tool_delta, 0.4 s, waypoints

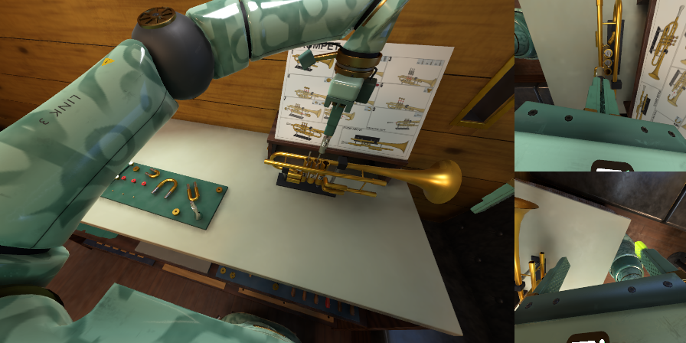R 422 284 110, 0 100 -1, 26 -1 -97, 110. L 167 239 346, -1 100 0, 49 0 87, 3. Base. Head 15 48. Camera 523, 0 74 67, 100 0 0

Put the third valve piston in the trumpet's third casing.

R498500499500500500500 L501498499499499500497 B500480500 E499500
